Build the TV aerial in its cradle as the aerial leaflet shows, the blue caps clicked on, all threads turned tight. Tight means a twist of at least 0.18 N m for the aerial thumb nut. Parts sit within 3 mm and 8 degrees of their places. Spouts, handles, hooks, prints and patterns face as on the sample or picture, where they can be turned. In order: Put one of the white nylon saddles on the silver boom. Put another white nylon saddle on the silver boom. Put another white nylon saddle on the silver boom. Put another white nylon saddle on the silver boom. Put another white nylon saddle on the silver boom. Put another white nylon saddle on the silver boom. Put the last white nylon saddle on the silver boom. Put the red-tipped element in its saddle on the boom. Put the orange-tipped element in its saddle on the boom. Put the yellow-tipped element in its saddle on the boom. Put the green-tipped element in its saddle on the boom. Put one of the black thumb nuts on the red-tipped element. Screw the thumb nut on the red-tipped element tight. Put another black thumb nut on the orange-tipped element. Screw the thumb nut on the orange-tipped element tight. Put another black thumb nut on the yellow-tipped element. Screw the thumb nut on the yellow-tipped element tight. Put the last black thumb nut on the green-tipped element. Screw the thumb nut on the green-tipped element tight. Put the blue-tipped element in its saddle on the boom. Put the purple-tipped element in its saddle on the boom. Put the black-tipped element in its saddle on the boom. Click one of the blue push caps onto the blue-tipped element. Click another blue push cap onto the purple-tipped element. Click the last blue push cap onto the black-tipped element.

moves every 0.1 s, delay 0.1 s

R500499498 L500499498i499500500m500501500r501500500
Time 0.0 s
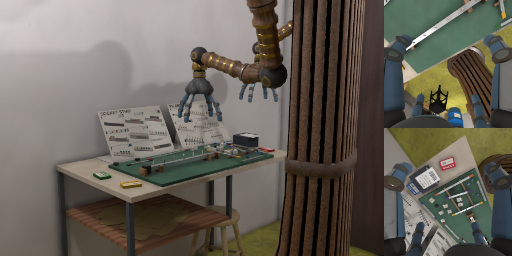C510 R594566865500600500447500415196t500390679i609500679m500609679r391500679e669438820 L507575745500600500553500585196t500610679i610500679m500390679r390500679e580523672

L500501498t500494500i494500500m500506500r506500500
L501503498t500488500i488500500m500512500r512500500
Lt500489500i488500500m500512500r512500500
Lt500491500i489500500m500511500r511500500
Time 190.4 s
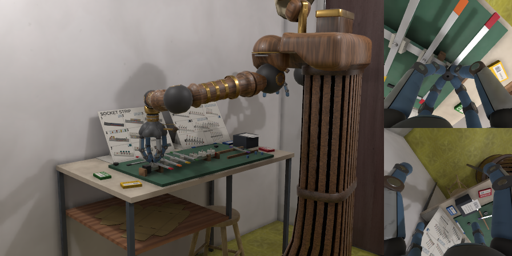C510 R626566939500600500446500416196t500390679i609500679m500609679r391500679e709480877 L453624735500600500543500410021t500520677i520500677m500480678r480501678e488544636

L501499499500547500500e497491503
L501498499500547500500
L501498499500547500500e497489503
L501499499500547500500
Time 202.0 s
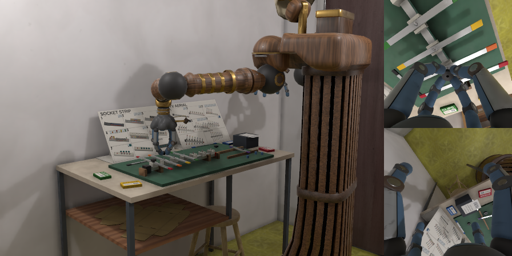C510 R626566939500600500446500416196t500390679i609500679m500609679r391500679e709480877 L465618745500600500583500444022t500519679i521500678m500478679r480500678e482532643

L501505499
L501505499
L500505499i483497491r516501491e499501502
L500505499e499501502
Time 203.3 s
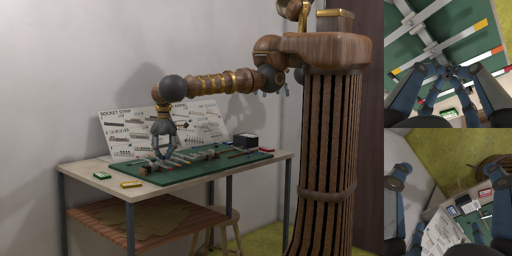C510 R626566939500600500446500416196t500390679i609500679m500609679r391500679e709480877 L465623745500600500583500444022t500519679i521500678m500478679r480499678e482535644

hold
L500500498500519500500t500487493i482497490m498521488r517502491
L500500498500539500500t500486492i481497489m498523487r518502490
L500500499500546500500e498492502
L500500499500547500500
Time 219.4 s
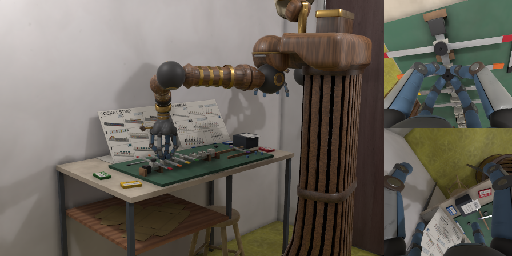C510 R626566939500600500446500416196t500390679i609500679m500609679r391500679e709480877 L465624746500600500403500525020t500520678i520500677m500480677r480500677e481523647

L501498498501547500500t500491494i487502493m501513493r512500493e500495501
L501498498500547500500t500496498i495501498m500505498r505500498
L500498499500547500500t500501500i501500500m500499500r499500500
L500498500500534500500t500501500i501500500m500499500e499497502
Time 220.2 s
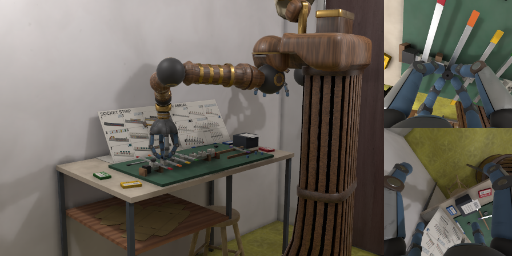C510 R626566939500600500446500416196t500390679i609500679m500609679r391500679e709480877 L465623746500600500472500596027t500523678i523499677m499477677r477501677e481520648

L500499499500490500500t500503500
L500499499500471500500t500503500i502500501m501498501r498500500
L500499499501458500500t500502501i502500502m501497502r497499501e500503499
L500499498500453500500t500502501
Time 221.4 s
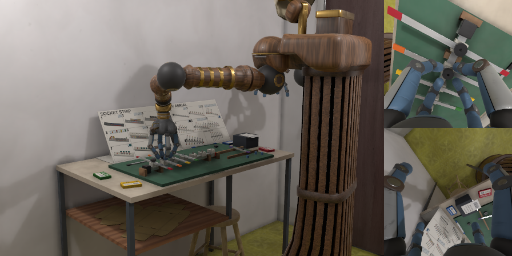C510 R626566939500600500446500416196t500390679i609500679m500609679r391500679e709481877 L465623746500600500411500455037t500528679i528500679m500472679r472500679e481524646

L501500499500453500500
L501500499500452500500e500508499
L500499498500452500500e500504500
L500500498500453500500
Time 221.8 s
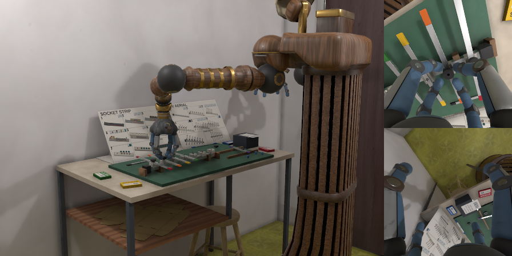C510 R626566939500600500446500416196t500390679i609500679m500609679r391500679e709480877 L465623746500600500463500407037t500528679i528500679m500472679r472500679e481526646

L500499499500453500500e499505502
L500499499500453500500
L501500499500453500500e500507499
L501501499501452500500e500507501
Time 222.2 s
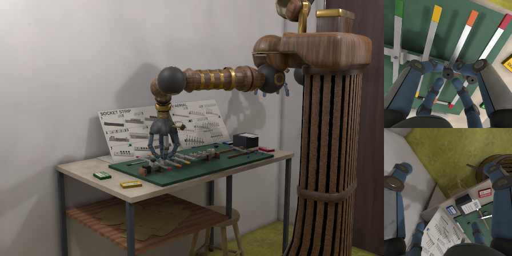C510 R626566939500600500446500416196t500390679i609500679m500609679r391500679e709480877 L465622746500600500526500403037t500528679i528500679m500472679r472500679e481528645

L500499499500452500500
L500499499500453500500e500506499
L500500499500453500500
L501501498500453500500t500495500i496500500m500505500r505500500e500508501
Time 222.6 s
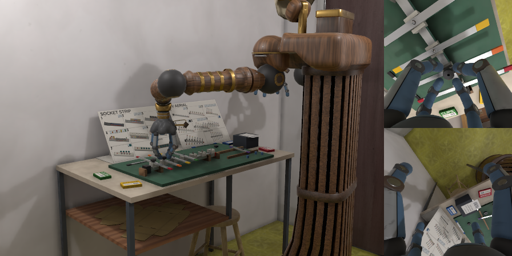C510 R626566939500600500446500416196t500390679i609500679m500609679r391500679e709480877 L465623746500600500588500453037t500528679i528500679m500472679r472500679e481530645

L501502498501453500500t500490500i490500500m500510500r510500500
L500501499501465500500t500488500i488500500m500512500r513500500
L500501499500501500500t500497499i496500498m500504498r504500498e499500501
L500500499500533500500t500494495i492499494m499510493r510500493e498492503
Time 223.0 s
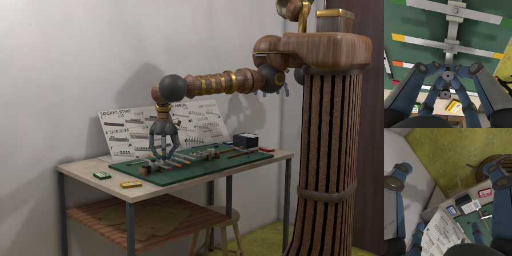C510 R626566939500600500446500416196t500390679i609500679m500609679r391500679e709480877 L465623746500600500600500507024t500521681i522501680m500478681r478500681e482535644

L500501499500546500500t500489492i484500489m500517489r517500488
L500500499500548500500t500486492i481500489m500520488r520499488e498492503
L501498499500548500500t500487493i483501490
L501498499500547500500m502518490e498491503
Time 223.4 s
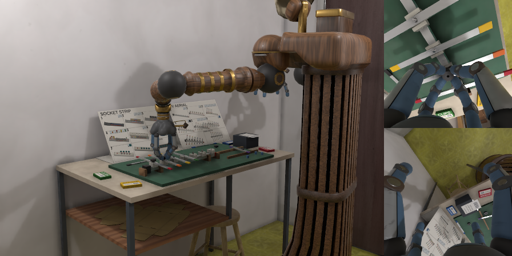C510 R626566939500600500446500416196t500390679i609500679m500609679r391500679e709480877 L465624746500600500582500442022t500520678i520499677m499479678r479501678e482531645

L500498499500547500500i484503491
L500498499501547500500m503518490r519497489
L500498499501547500500e499493503
L501498499500547501500
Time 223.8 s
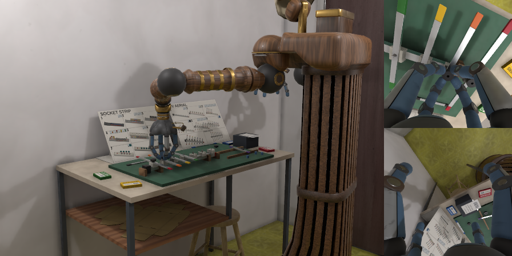C510 R626566939500600500446500416196t500390679i609500679m500609679r391500679e709480877 L465624746501600500523500403021t500520678i520499677m499479678r479501678e481529645

L501498499500547501500
L501498499500547500500e499496502
L500498499500547500500e498492505
L500498499500547500500
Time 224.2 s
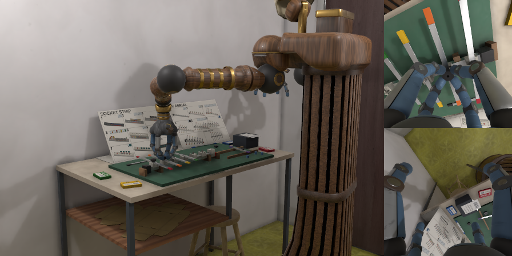C510 R626566939500600500446500416196t500390679i609500679m500609679r391500679e709480877 L465624746500600500453500412022t500520678i520499677m499479678r479501678e481526646

L501498499500547500500i484504491m503518490r519496490
L501499499500547500500e499496502
L501498499500547500500
L500498499500547500500e499494502
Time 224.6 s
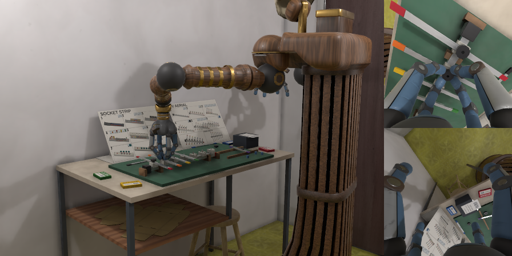C510 R626566939500600500446500416196t500390679i609500679m500609679r391500679e709480877 L465624746500600500406500465022t500520678i520500677m500479678r479500678e481524647

L500498499501547500500
L501499498500547500500e499495503
L501499498500547500500
L500498499500547500500e499496502
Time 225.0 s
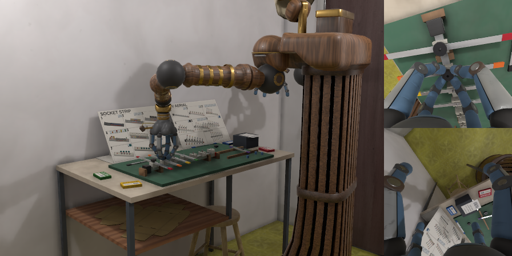C510 R626566939500600500446500416196t500390679i609500679m500609679r391500679e709480877 L465624746500600500407500536022t500520678i520500677m500479678r479500678e481522647

L500498499500547500500t500492496i489502495m501512494r512498494
L500498499500547500500t500498499i497500499m500503499r503500499e499496502
L501498499501545500500t500501500i501500500m500499500r499500500
L501498499501529500500t500501500r499500500
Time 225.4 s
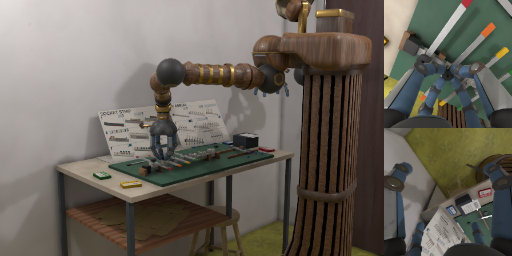C510 R626566939500600500446500416196t500390679i609500679m500609679r391500679e709480877 L465624746500600500453500588024t500521678i521500678m500478679r478501679e480520648

L501499499500510500500t500502499i501501499m501499499r498499499
L500499499t500503499i502501499m500498499r497500499
Lt500505500i505500500m500495500r495500500
Lt500505501i505500501m500495501r495500501
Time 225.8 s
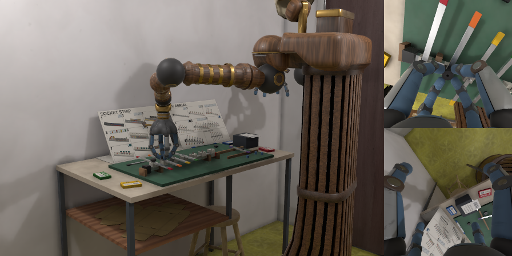C510 R626566939500600500446500416196t500390679i609500679m500609679r391500679e709480877 L465623746500600500469500595028t500524677i523500677m500476678r476500678e480520648

hold
L501500498500491500500e499499502
L501499498500472500500
L500498499500458500500i501500500m500499500r499500500e500501499
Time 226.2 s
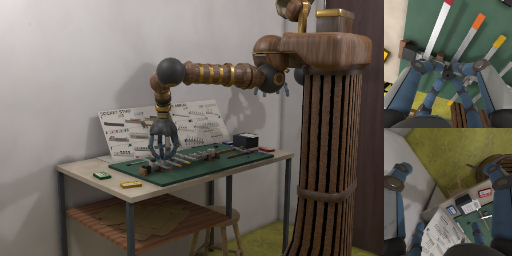C510 R626566939500600500446500416196t500390679i609500679m500609679r391500679e709480877 L465623746500600500459500591036t500528678i528500678m500472679r472500679e480520648

L500499499500454500500t500501500
L501499499500453500500e500503499
L501499499500453500500
L500500499500453500500e499503501
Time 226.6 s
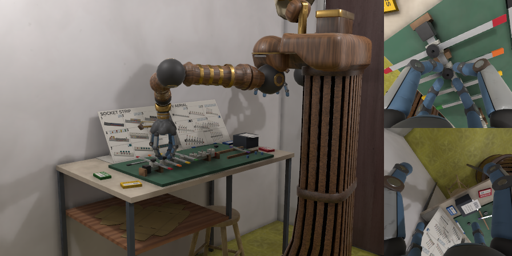C510 R626566939500600500446500416196t500390679i609500679m500609679r391500679e709480877 L465623746500600500413500550038t500529678i528500678m500472679r472500679e481521647

L500500499500453500500
L501500498500453500500
L501500498500453500500e500504500
L500499499500453500500
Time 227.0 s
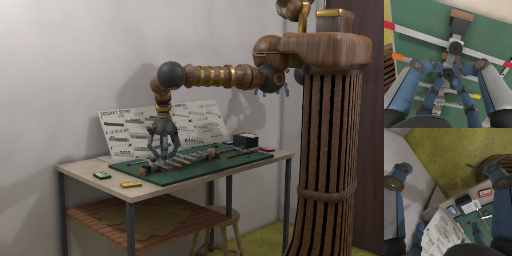C510 R626566939500600500446500416196t500390679i609500679m500609679r391500679e709480877 L465623745500600500404500471038t500529678i528500678m500472679r472500679e481523646

L500499499500453500500
L500499499500453500500e499503502
L501500499500453500500
L500500499500453500500
